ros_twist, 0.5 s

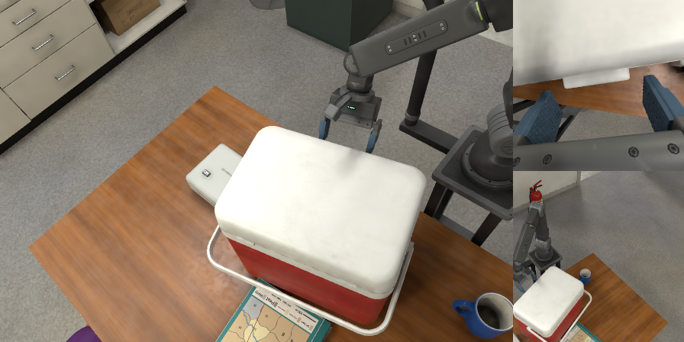R 215 -255 1043, 48 14 -87, 28 -96 0, 94. Camera 669 44 1779, -31 -46 -83, -67 73 -15

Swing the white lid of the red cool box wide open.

twist: {linear: {x: 0.012, y: 0.003, z: -0.012}, angular: {x: 0.00, y: 0.00, z: -0.01}}
gripper: {position: 0.047}
